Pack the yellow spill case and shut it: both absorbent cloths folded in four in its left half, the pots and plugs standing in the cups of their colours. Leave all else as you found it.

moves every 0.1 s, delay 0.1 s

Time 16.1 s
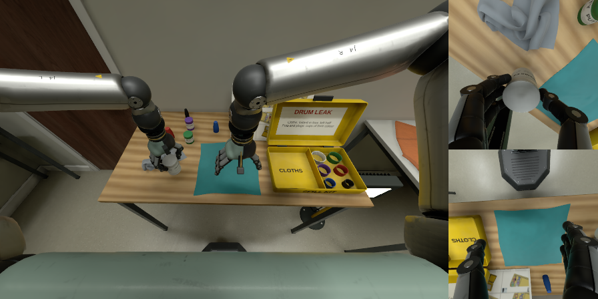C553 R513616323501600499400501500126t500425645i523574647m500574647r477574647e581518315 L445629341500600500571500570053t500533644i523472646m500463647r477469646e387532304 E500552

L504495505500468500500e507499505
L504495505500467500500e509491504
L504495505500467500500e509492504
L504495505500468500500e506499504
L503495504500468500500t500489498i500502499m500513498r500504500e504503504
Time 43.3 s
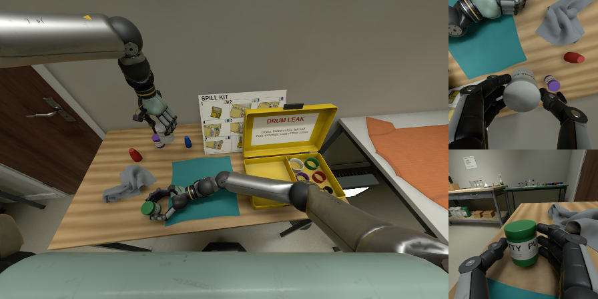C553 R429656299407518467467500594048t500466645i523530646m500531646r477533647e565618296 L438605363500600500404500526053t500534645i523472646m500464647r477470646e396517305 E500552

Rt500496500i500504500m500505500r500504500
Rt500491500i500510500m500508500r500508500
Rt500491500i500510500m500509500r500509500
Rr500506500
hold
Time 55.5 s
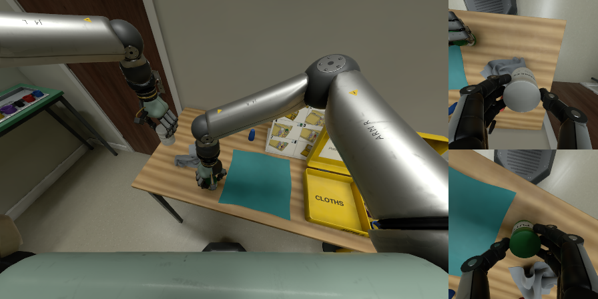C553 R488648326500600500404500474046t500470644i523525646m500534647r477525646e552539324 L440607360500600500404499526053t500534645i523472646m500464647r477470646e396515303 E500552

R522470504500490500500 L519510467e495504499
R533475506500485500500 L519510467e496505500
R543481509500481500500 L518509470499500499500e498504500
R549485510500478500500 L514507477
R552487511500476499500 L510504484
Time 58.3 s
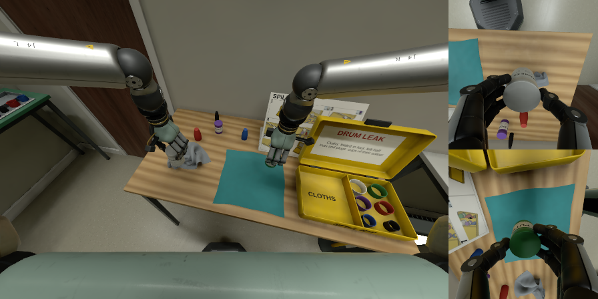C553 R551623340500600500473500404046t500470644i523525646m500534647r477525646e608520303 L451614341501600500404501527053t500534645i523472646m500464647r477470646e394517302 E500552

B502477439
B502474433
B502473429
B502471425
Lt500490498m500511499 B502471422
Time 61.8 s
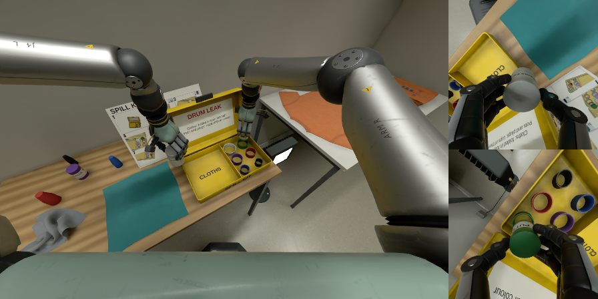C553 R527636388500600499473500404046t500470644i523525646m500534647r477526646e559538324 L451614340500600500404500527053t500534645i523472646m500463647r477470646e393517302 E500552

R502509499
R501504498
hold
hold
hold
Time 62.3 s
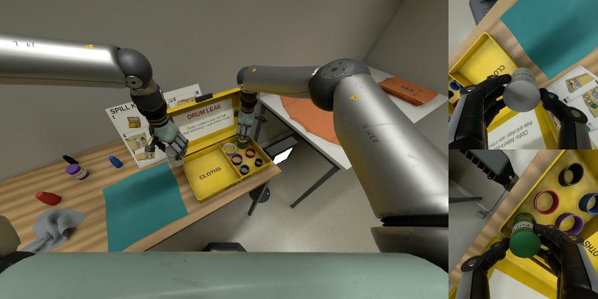C553 R526641389500600500473500404046t500470644i523525646m500534647r477526646e558542325 L451614340500600500404500527053t500534645i523472646m500463647r477470646e393517302 E500552

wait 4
R502499497t500511498
R503500495
R503502495
R503503497
R502504498
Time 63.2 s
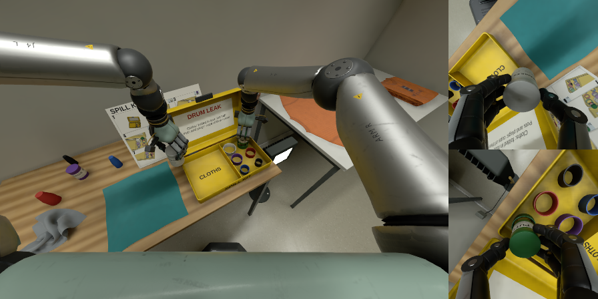C553 R527642388500600500473500404046t500470645i523525646m500533647r477525646e560542325 L451614340500600500404500527053t500534645i523472646m500463647r477470646e392517302 E500552

R501504498
R500504498
R501504498
R501504498t500510498i500499500
R501504498
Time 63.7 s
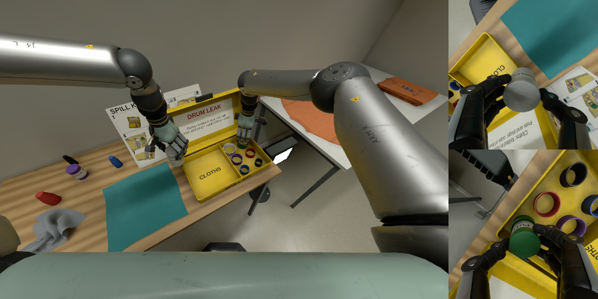C553 R527645388500600500473500404046t500470645i523525646m500533647r477525646e559544325 L451614340500600500404500527053t500534645i523472646m500463647r477470646e393517302 E500552

R501504498r500499500e497511501
R501504498m500487497e497511501
R501504498e496510500
R501504499
R501503498
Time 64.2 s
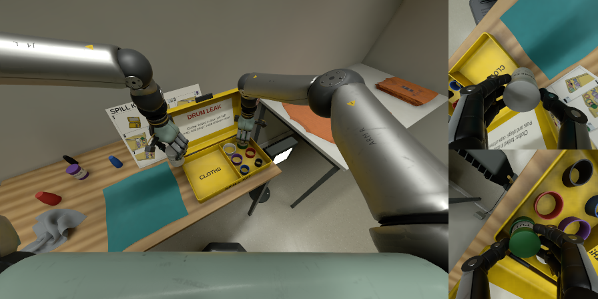C553 R527647388500600500473500404046t500470645i523525646m500533647r477526646e559547325 L451614340500600500404500527053t500534645i523472646m500463647r477470646e392517302 E500552

R501502498
R501504498
R501504498
R501505498
R501498498
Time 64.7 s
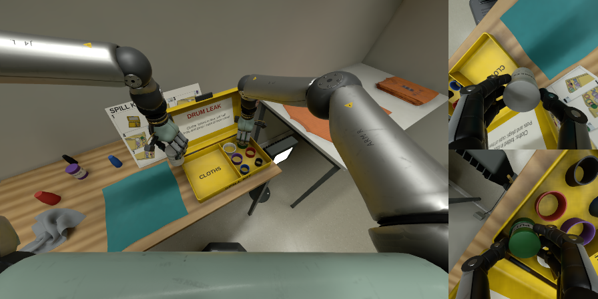C553 R527649388500600501473501404046t500470645i523525646m500533647r477526646e559548325 L451613340500600500404500527053t500534645i523472646m500463647r477470646e393517302 E500552

hold
hold
hold
hold
hold
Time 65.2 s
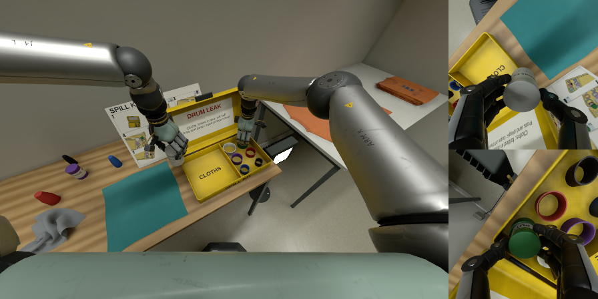C553 R527649388500600500473500404046t500470645i523525646m500533647r477526646e559548325 L451613340500600500404500527053t500534645i523472646m500463647r477470646e392517302 E500552

R500499498t500507499m500491499 L506500502
Rt500502500i500499500m500497500r500499500 L512501506
R501499498t500499500i500501500m500501500r500501500 L520503512
R502498498 L527504517
R502494498i500502500m500501500r500502500 L535506522
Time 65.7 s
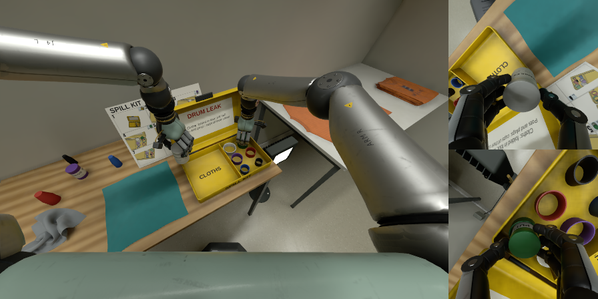C553 R527649388500600500473500404048t500468645i523525646m500534647r477526646e559548325 L457615345500600500404500527053t500534645i523472646m500463647r477470646e397517305 E500552

R502488498t500499500m500501500 L540507524
R502479497500499500500t500497500i500504500m500503500r500503500 L541508525e546506522
R504473496500497500500t500494500i500508500m500505500r500508500 L541507525501500500500e547507519
R511471492500493500500 L541507526e548510517
R520474487499488500500t500499500i500503501m500499500r500503500 L540508526e550512514
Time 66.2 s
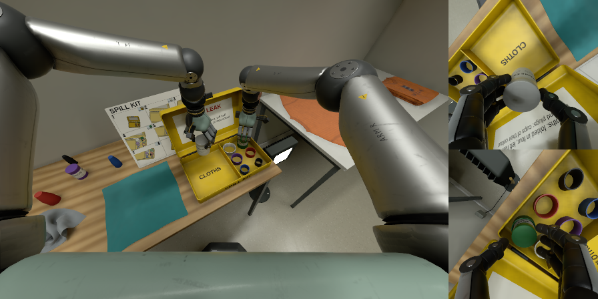C553 R528640387500600500477500403055t500465645i523531646m500538647r477531646e561542324 L479619359500600499404500526053t500534645i523472646m500463647r477470646e419520317 E500552

R531480482500482500500t500498500i500504501m500501500r500504500 L540507526
R537487478500477500500t500498499i500504500 L541508526501500500500
R537491478499477500500t500498500i500503500m500501500 L539509524
R532494480499480500500m500499500 L534510522
R523496485500485500500t500499500m500498500e524498492 L525514517
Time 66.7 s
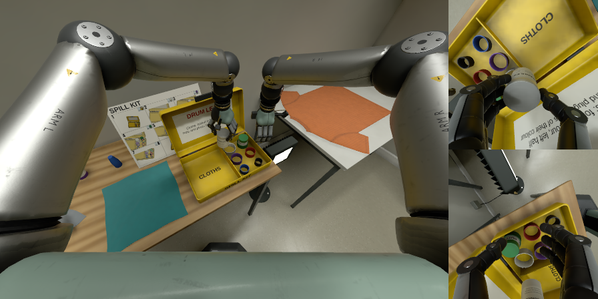C553 R545631377500600500513500401059t500462645i523536647m500539647r477536646e580530319 L500625373500600499404500526053t500534645i523472646m500463647r477470646e447528322 E500552

R514497490500491500500e515504496 L517518512
R506498495500496499500 L508520506
L501519502
R498498499500500500500 L498513499
L498508498501500500500i500500501m500512498
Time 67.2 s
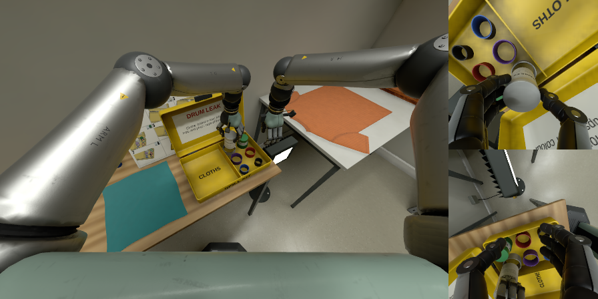C553 R551631374500600500525500403058t500461645i523537647m500537647r477536646e589529316 L507635378500600499404500526053t500534645i523472646m500463647r477470646e461539322 E500552

L499503498
hold
L499499498t500491498i500501499m500511498r500502499
hold
hold
Lr500503500
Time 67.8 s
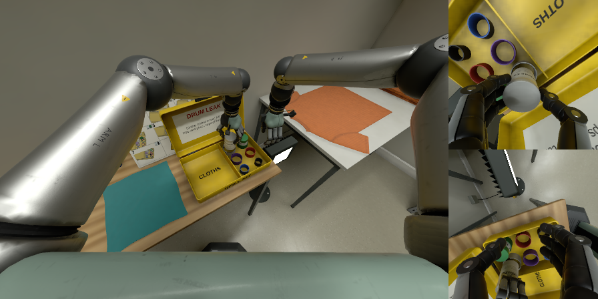C553 R551631374500600500525500403058t500461645i523537647m500537647r477536646e589529316 L507637378500600500404500526053t500534645i523471646m500463647r477469646e461540322 E500552

R498499499 L498499498t500489498i500502500m500512498
R497499499 L496499498r500504500
hold
Li500501500
Lt500490498r500503499
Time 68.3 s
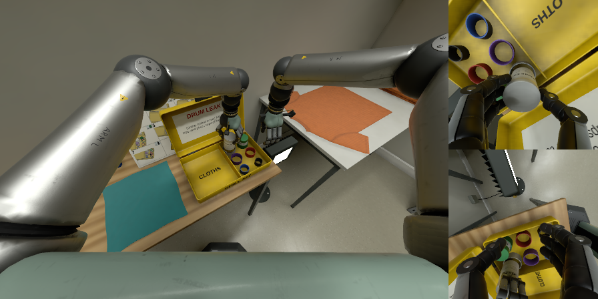C553 R550631374500600500525500403058t500461645i523537647m500537647r477536646e589529316 L506637378500600500404500526053t500534645i523472646m500464647r477470646e460540322 E500552

hold
Lt500491498m500511498
L499500496
L499501495
L498503496
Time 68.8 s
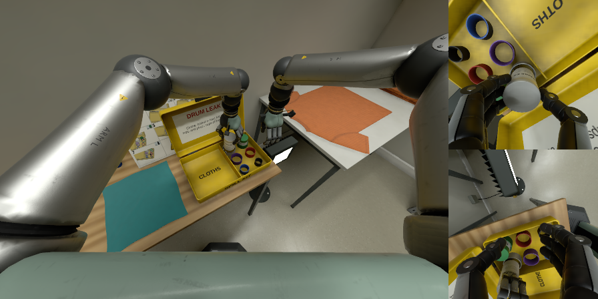C553 R550631374500600500525500403058t500461645i523537647m500537647r477536646e589529316 L507637377500600500404500526053t500534645i523472646m500464647r477470646e460540323 E500552

L498504497
L499504498
L499504498t500489498m500512498
L499504498
L498504498
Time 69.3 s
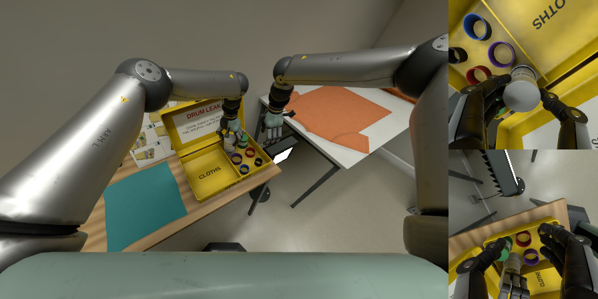C553 R550631374500600500525500403058t500461645i523537647m500537647r477536646e589529316 L507640377500600500404500526053t500534645i523472646m500464647r477470646e460541323 E500552

L498504498
L499504499
L499504499
L499504498
L499504498
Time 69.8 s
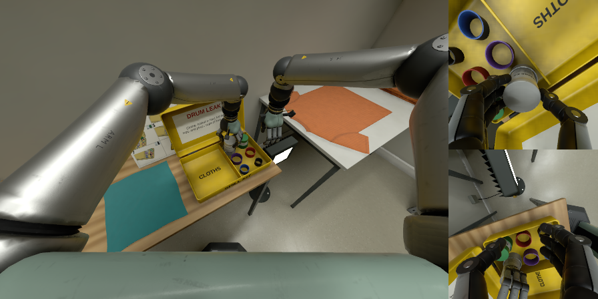C553 R550631374500600500525500403058t500461645i523537647m500537647r477536646e589529316 L507643377500600500404500526053t500534645i523472646m500464647r477470646e460543323 E500552

L499504498
L498504498
L498504499
L499504499
L499498498
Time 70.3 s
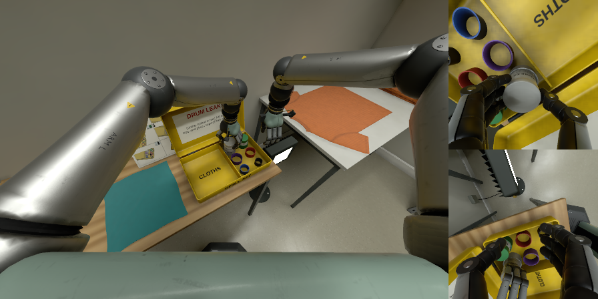C553 R550631374500600500525500403058t500461645i523537647m500537647r477536646e589529316 L506645377500600500404500526052t500534645i523472646m500464646r477470646e460545323 E500552

hold
hold
hold
hold
hold
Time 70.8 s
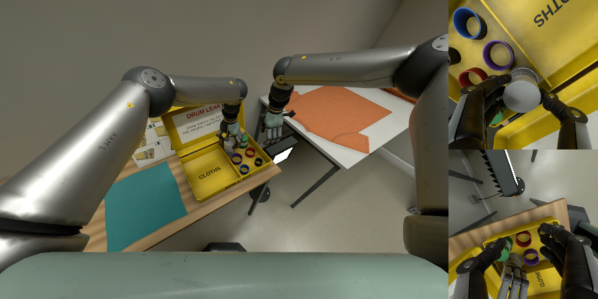C553 R550631374500600500525500403058t500461645i523537647m500537647r477536646e588529316 L507645377500600500404500526053t500534645i523472646m500464646r477470646e460545323 E500552

Lt500492499i500501500m500509499r500502500
Lt500497500i500501500m500503500r500501500
Lt500501500i500499500m500499500r500499500
hold
Lt500501500i500498500m500499500r500499500
Lt500501500r500499500
Lt500503500i500496500m500497500r500497500
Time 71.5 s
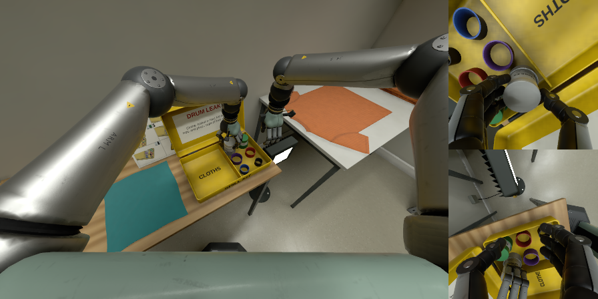C553 R550631374500600500525500403058t500461645i523537647m500537647r477536646e589529316 L507645377500600500404500526057t500536645i523470646m500462647r477469646e460545323 E500552

Lt500506500i500492500m500495500r500493500
Li500491500
Lt500503500m500498500
Lm500501500r500497501
Lm500502500
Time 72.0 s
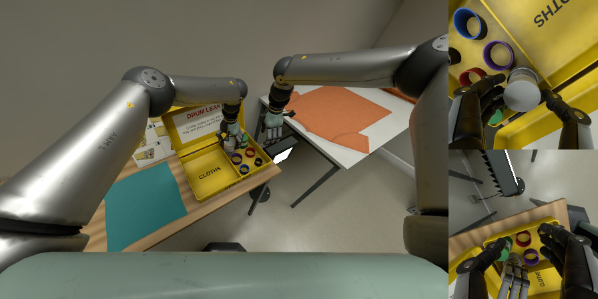C553 R550631374500600500525500403058t500461645i523537647m500537647r477536646e589529316 L507645377500600500404500526064t500541645i523461646m500459647r477461647e460545323 E500552

Lm500503500r500499500
Lm500502500
L499498498
L499494498
L498488498
L496479498
L493472496500499500500
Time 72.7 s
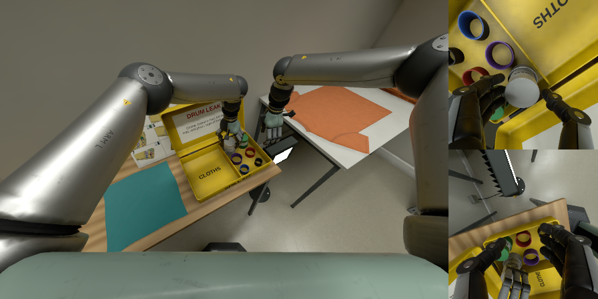C553 R550631374500600500525500403058t500461645i523537647m500537647r477536646e588529316 L506640377500600500404500526063t500541645i523461646m500460647r477461646e459541323 E500552

L485471493500497500500
L475473489500496500500
L463479484499494500500
L455485480499493500500
L451489478500492499500e446486495
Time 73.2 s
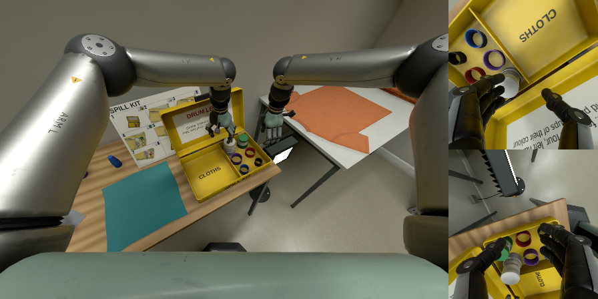C553 R550631374500600500525500403058t500461645i523537647m500537647r477536646e588529316 L493628372499600500402499519063t500541645i523461646m500460647r477461646e445532323 E500552

L451490478500492500500
L450490477499492500500
L450490477499492500500
L449491478499492500500
L450491478499492500500
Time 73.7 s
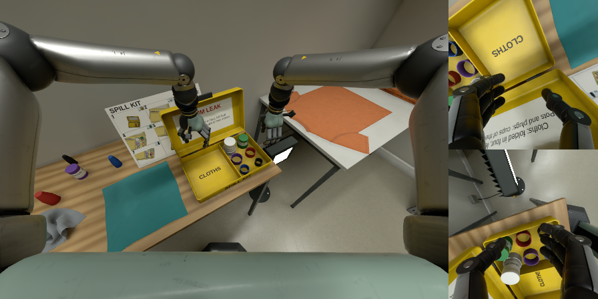C553 R550631374500600500525500403058t500461645i523537647m500537647r477536646e589529316 L466623360500600501400500504063t500541645i523461646m500460647r477461646e414526317 E500552

L451491479500492500500e459495477
L449491479500492500500e460495474
L450492481499492500500
L450495484499492501500t500498500i500502500m500502500r500502500
L448498489500492501500t500495500i500505500m500505500r500505500
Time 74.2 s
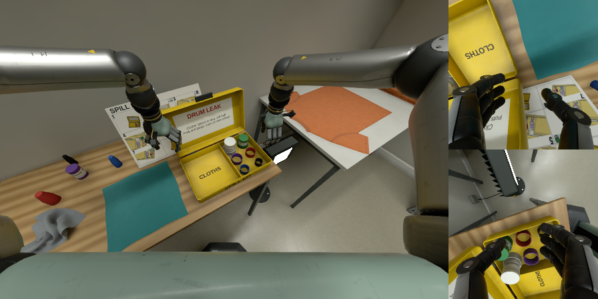C553 R550631374500600500525500403058t500461645i523537647m500537647r477536646e589530317 L436619350500600500401500487063t500541645i523461646m500460647r477461646e385525300 E500552

L448500493500492500500t500491500i500509500m500508500r500509500
L446501495500491500500t500489500i500511500m500511500r500511500e477507476
L446502496500492501500t500498499i500501500m500501500r500501500e480506477
L447503496500492501500t500493499i500503500m500504500r500503500e482508479
L447503497500492501500t500497500r500502500e484509481
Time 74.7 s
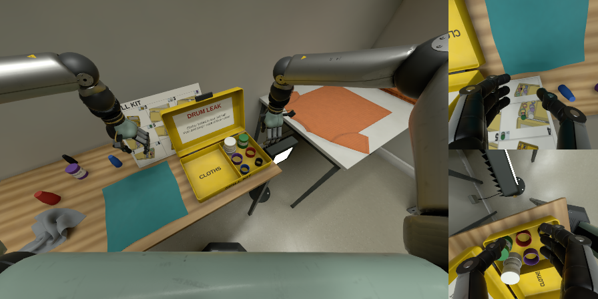C553 R551631374500600500525500403058t500461645i523537647m500537647r477536646e589529317 L409619347500600500404501473047t500533645i523469646m500468647r477469647e373528288 E500552

L446503498500492501500t500499500i500501500m500501500r500501500e487509483
L447504499500492501500t500494499i500503500m500504499r500504500e491508488
L450506504500492500500t500499500i500501500m500502500r500501500e496507496
L452508510500492500500t500499500m500501500e501505504
L459509514500493501500t500495499i500503500m500503500r500503500
